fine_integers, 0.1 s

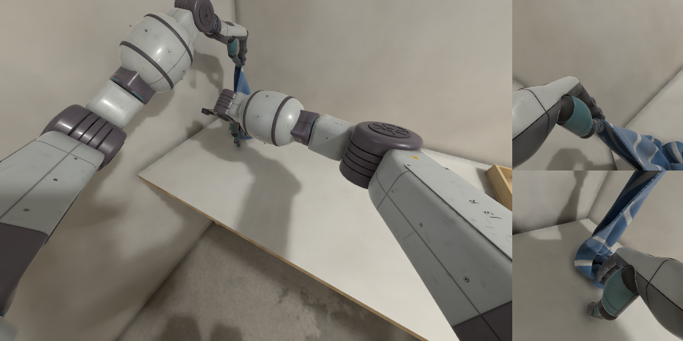R 910 201 24, 6 -1 -100, 98 -17 6, 53, tips 21 22 153, 30 95 155, 6 95 155. L 1051 223 306, 45 -1 -89, -77 50 -39, 0, tips 20 -46 153, 31 -62 155, 8 -61 154. Base. Head 10 45. Camera 240 14 501, 70 12 -71, 17 -98 0
90952,20107,2370,23724,19927,613,5292,2146,2156,15337,2987,9471,15459,578,9504,15468,105089,22277,30642,-13537,23576,-3324,0,1968,-4629,15343,3085,-6184,15472,783,-6114,15381,0,0,0,1735,7867

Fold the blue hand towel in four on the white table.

90835,20104,2200,23787,20020,508,5102,2176,2191,15350,2990,9250,15454,575,9298,15471,105136,22296,30582,-13551,23578,-3318,0,2577,-8262,13749,2830,-3830,14336,687,-5148,14865,2,0,0,1731,7870
